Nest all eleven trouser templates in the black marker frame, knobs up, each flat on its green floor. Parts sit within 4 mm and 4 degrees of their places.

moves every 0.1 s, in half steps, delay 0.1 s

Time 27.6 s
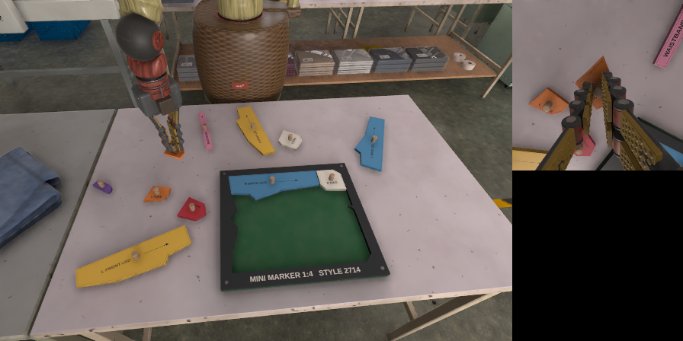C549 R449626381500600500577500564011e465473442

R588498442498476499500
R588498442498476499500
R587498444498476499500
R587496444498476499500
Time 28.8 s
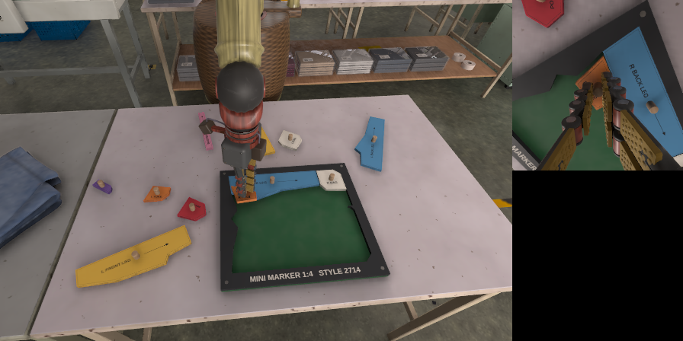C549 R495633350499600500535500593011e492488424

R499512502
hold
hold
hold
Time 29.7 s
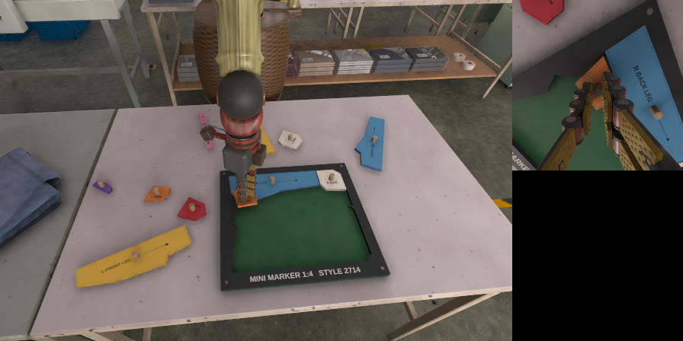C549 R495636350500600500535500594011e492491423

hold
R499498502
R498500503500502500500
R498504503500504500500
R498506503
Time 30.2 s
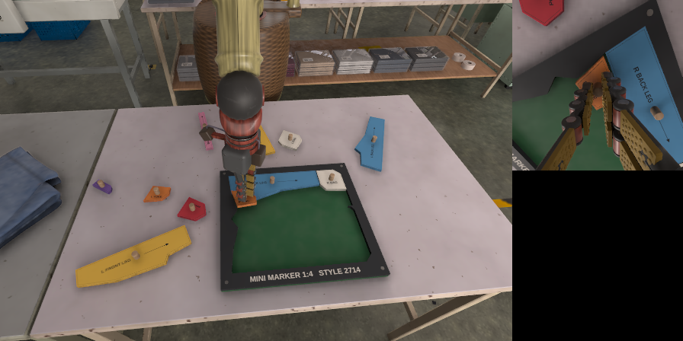C549 R495636350500600500535500594011e492491423

R498508503
R498506503
R495506504
R494506506
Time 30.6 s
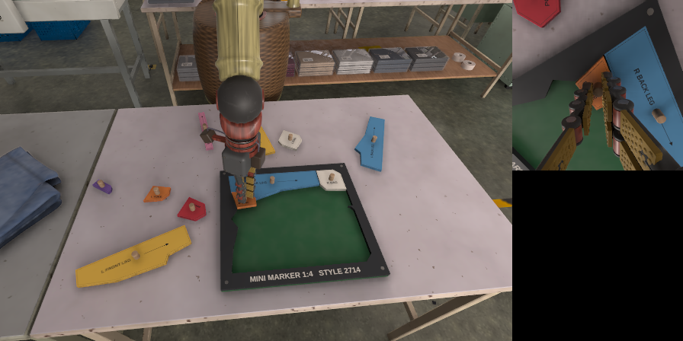C549 R495639350500600500536500593011e492492422

R496504507501500498524
R495502504
R495500504500500500500
hold
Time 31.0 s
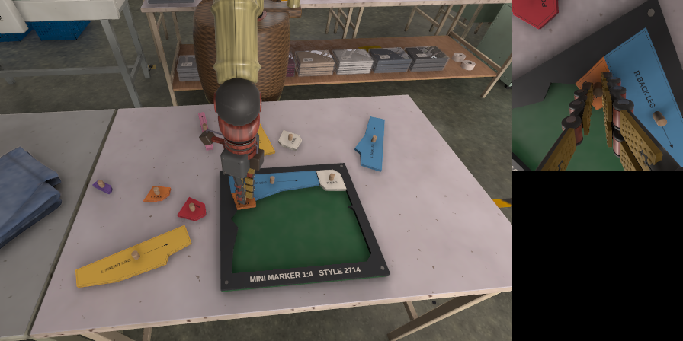C549 R494640350501600500537500593011e491493422

R497498505
hold
hold
hold
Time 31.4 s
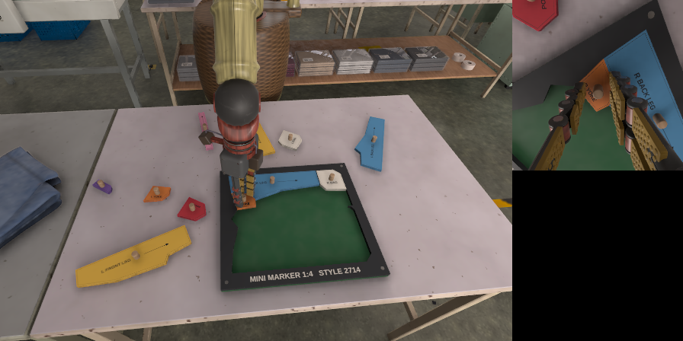C549 R494640351500600500537500593035e491493422

hold
hold
R499480502500496500500
R498462503500490500500
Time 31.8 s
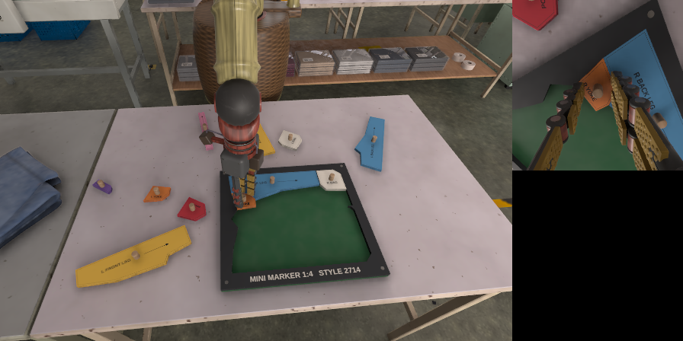C549 R494640351500600500536500593035e491493422

R499452513498484499500
R499454528498478499500
R502464549500476500500
R505474567502476501500
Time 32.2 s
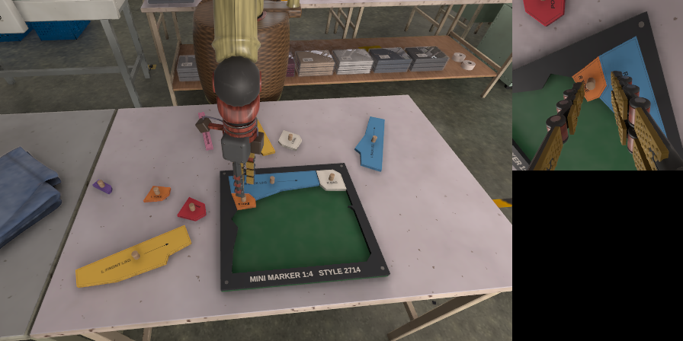C549 R494631354500600499524501597035e491486426

R506484589502478501500
R505488600500478500500
R507494609501476498500
R507496609501476498500
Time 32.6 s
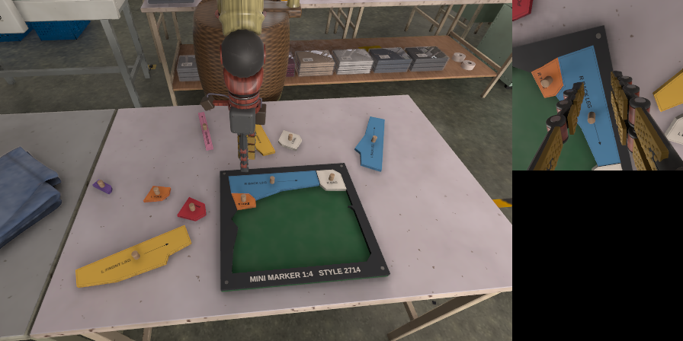C549 R496628374500600499507501600035e492476436

R507496609502476501500
R507496609502476501500
R507498609503478499500
R506500608503478499500
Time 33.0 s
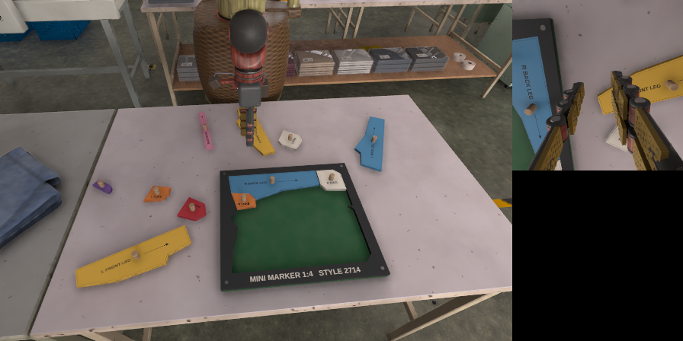C549 R498628397500600499488501599035e493468447

R505504600503476499500
R505510593500476500500
R504516576500478500500
R503518559503478499500
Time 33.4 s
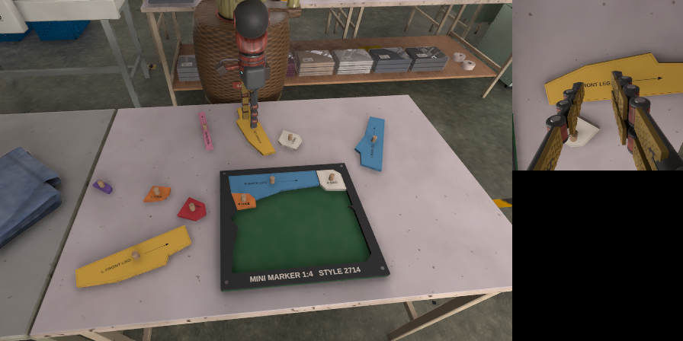C549 R499631418500600499472501596035e495464455

R501520536503482499500
R500516519500490500500
R498508511500496500500
hold
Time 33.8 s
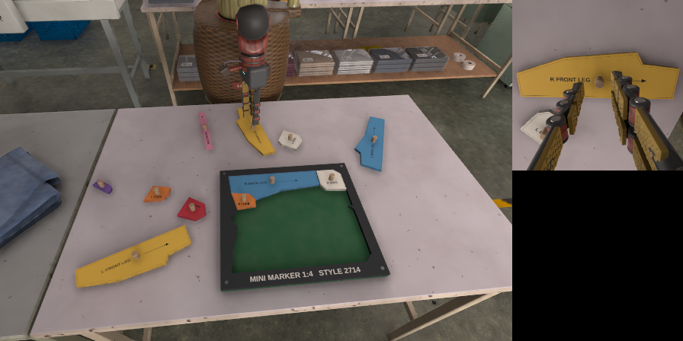C549 R500635424500600499461500592035e496466455

hold
hold
R499506502
R499518502
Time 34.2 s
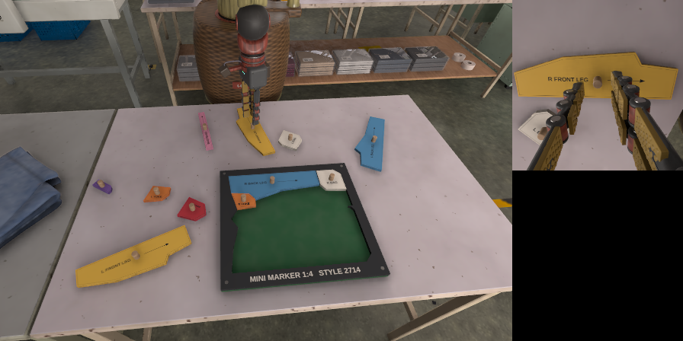C549 R500635424500600499461500592035e496466455

R500524500
R500524500498500499465
R499518502
R498510503500500500500
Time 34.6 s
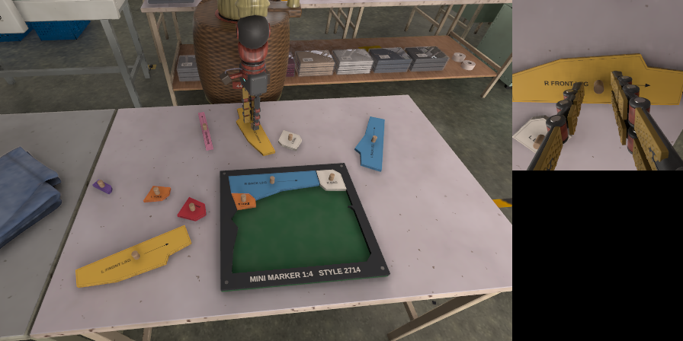C549 R500641424500600500461500592035e496470451

R499502502
R498500503
hold
hold
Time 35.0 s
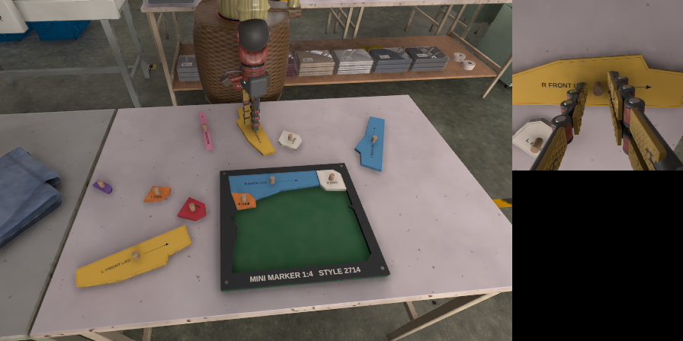C549 R500642424500600500461500592023e496471450

hold
hold
R499480502
R498460499
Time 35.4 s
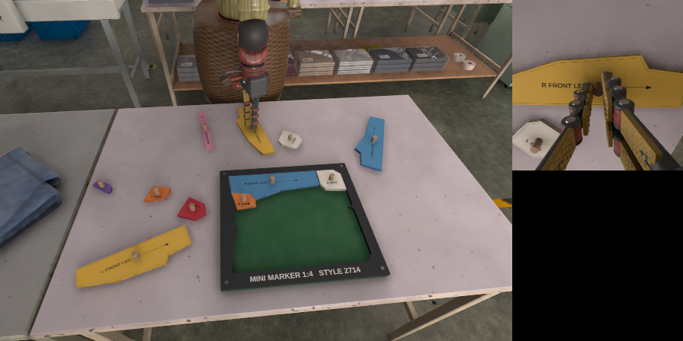C549 R500642424500600500461500592012e496472450

R502444489500508500500
R508442479500516500500
R519446458500528500500
R527458442500540500500
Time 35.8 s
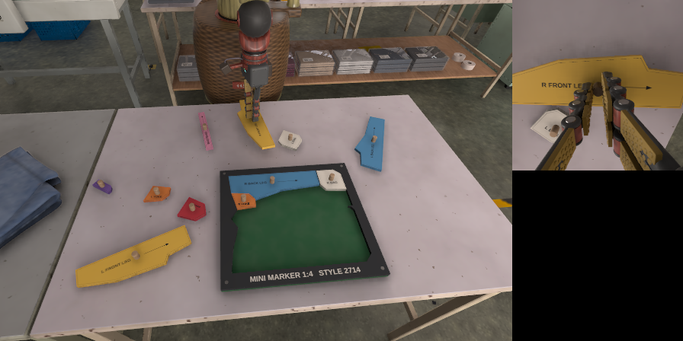C549 R501631421500600499469500595011e496464456

R536470421500554500500
R541482408501562498500
R543490402498566499500
R542494403498566499500
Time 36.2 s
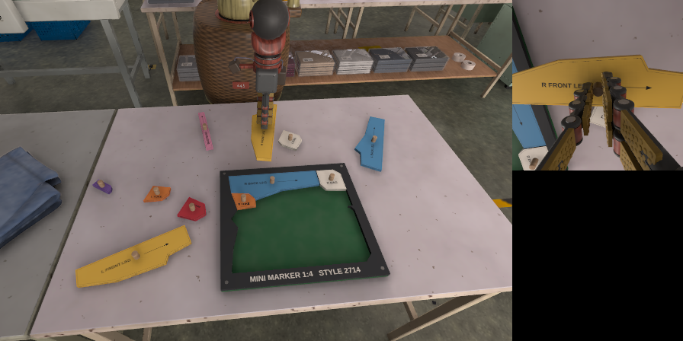C549 R510626403500600501510499600011e500464453

R542496406498568499500
R542496406498568499500
R544496405497566501500
R544496405496566500500
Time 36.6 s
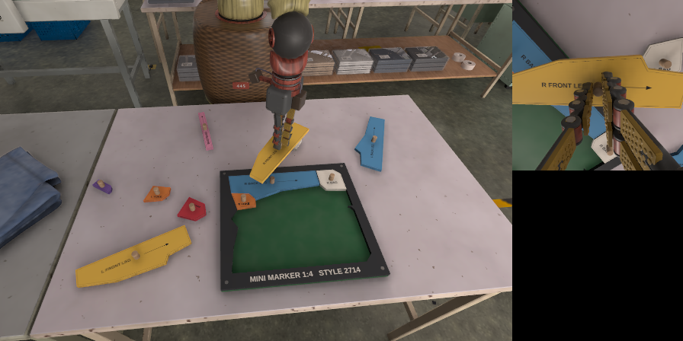C549 R520626382500600501557499582011e504471443

R544498405497568498500
R542500406497566498500
R537506419498560499500
R529514435498554499500
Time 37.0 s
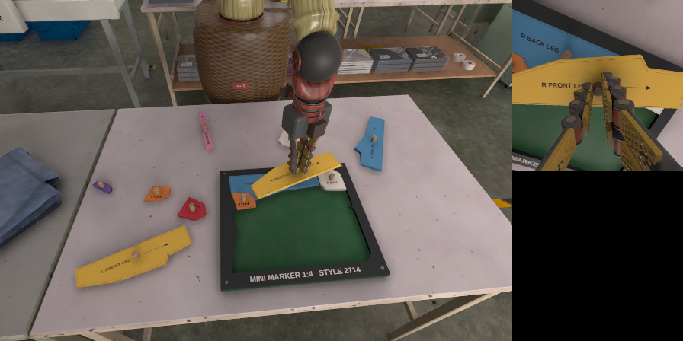C549 R529626362500600500589500546011e509480434

R519524455498544499500
R511530471497532498500
R505528489498518499500
R499522497497508501500
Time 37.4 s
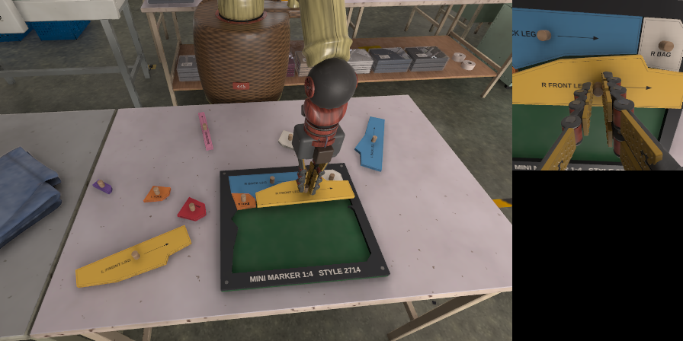C549 R534633352500600500598499518011e512490427

R499510502
hold
hold
hold
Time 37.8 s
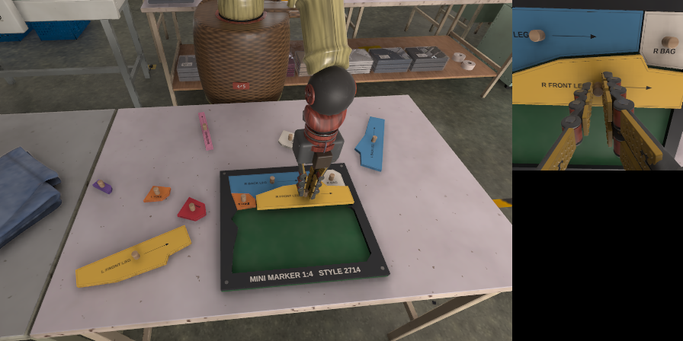C549 R534635352500600499599500516011e513492425

R497498501
R497500501501500498500
R498504503501498498500
R498506503
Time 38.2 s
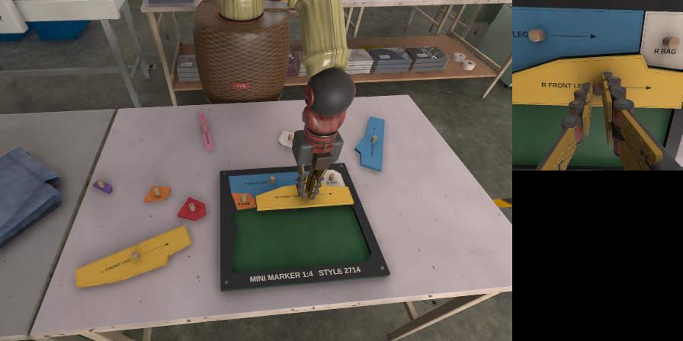C549 R534636352501600500599500516011e513493425

R498506503
R499506502
R499506502
R500504504
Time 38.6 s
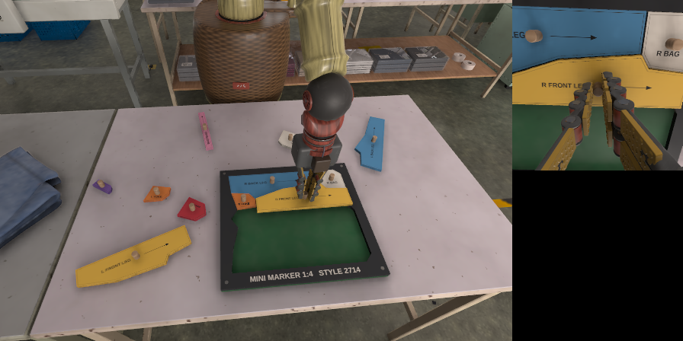C549 R534638352501600500599499517011e513494424

R500504504500502500523
hold
R498498503
hold
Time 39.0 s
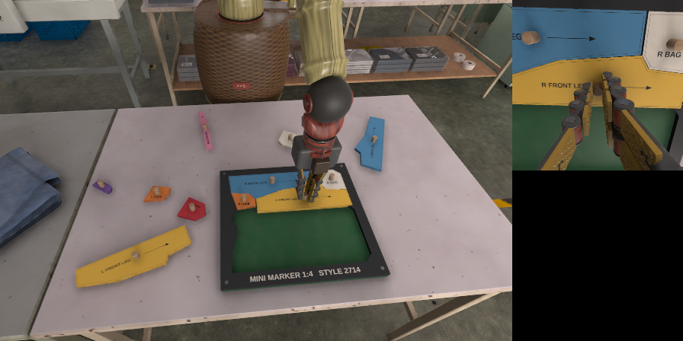C549 R534639352500600500599500516011e513495424

hold
hold
R499496502
hold
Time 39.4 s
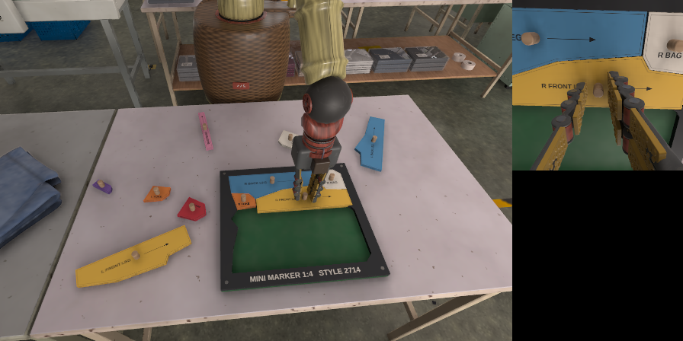C549 R534640353500600500599500516031e513496424

hold
hold
R499480502500498500500
R498462503500494500500
R497452512498490499500
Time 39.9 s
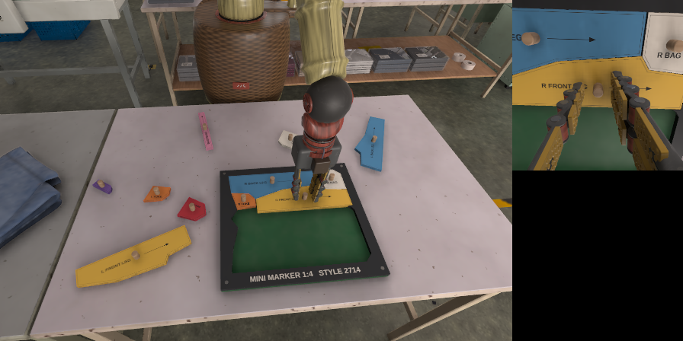C549 R534639353500600500599500517034e513495424

R496456528500488500500
R495464546500488500500
R494474562500488500500
R493484583500488500500
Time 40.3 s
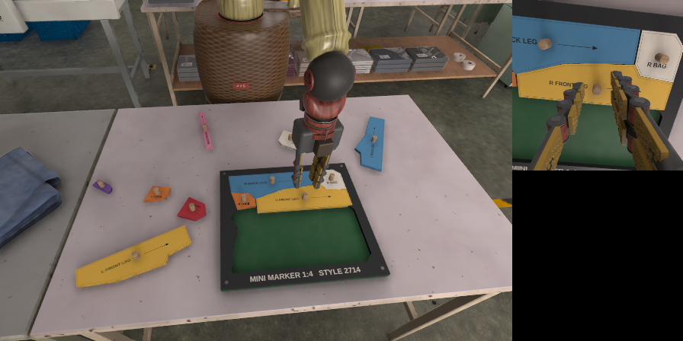C549 R534630358501600499597500525034e512486430

R491490596502488501500
R491492601502488501500
R491494601501488498500
R492498603501488498500
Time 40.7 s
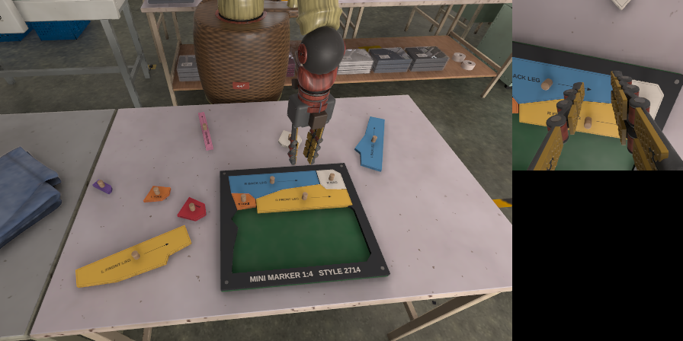C549 R532628377500600499594500533034e512477439

R493500602502488501500
R491504596502486501500
R492510587502486501500
R493516571503488499500
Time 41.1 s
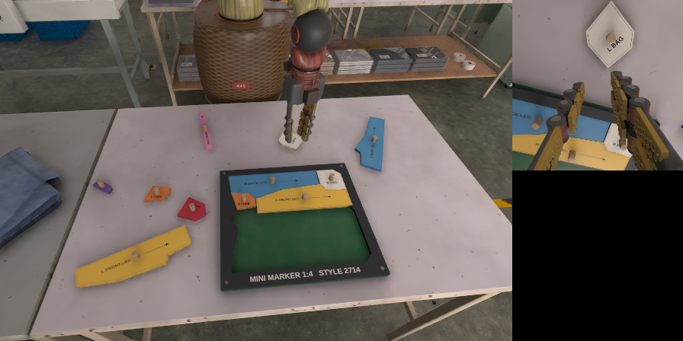C549 R531629398500600499591500542034e512470449

R495518553501488498500
R495518535500492500500
R497516519500494500500
R498508511
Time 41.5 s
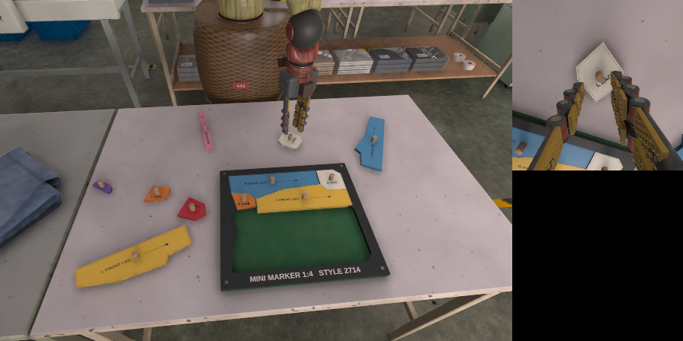C549 R530633410500600499587500550034e513470452

hold
hold
hold
R497506501
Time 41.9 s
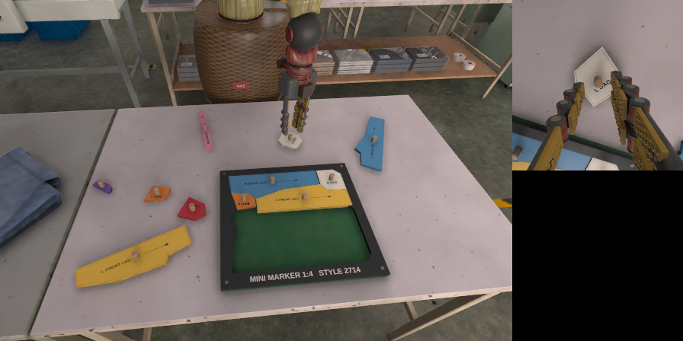C549 R530635411500600499586500551034e513470451

R499518502
R499524502
R500524500500500500466
R497518501
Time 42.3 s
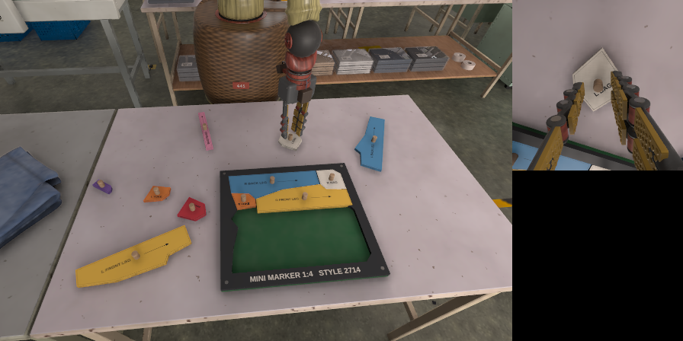C549 R530639411500600500586500551034e514473449

R498512503
hold
R498498503
hold
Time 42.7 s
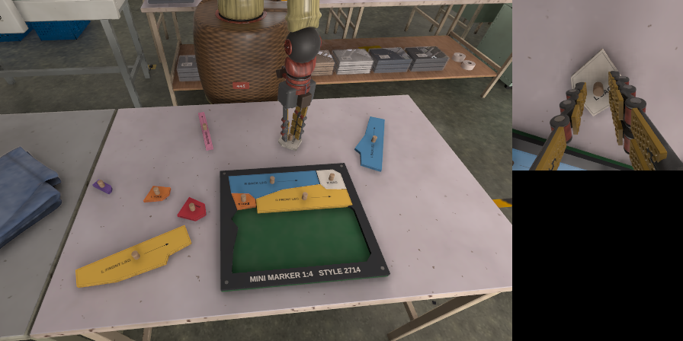C549 R530642411500600500586500551025e515476447

hold
hold
hold
R499480502
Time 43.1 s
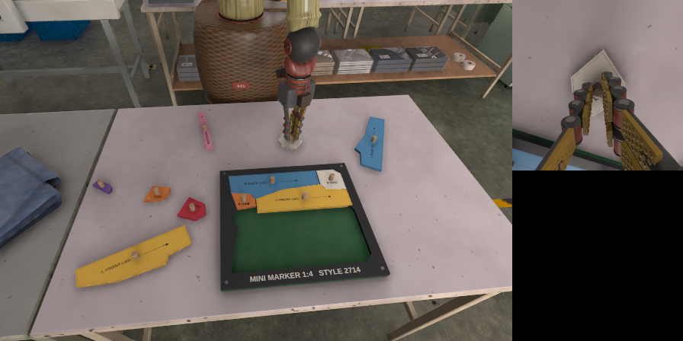C549 R530642411500600500586500551011e515476447

R498460499500502500500
R502444489500506500500
R505440477500512500500
R514446452500520500500
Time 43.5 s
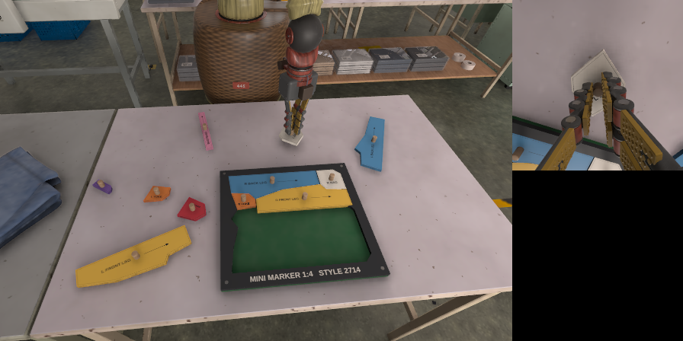C549 R530634409500600499588500548011e513471451

R520458435500526500500
R527472413500528500500
R531482399500528500500
R532490393500528500500
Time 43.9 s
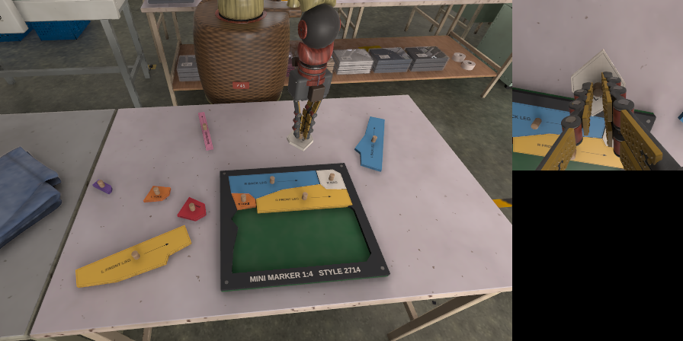C549 R535626393500600500595500531011e513469449

R531494394498528499500
R531496394498530499500
R531496394497530501500
R531496394497528501500
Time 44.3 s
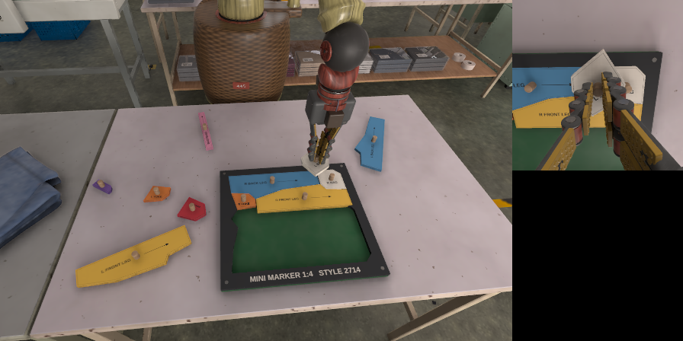C549 R543625370500600501600500509011e517478438

R532496393497528498500
R530496392497528498500
R529498393498528499500
R531500394497530501500
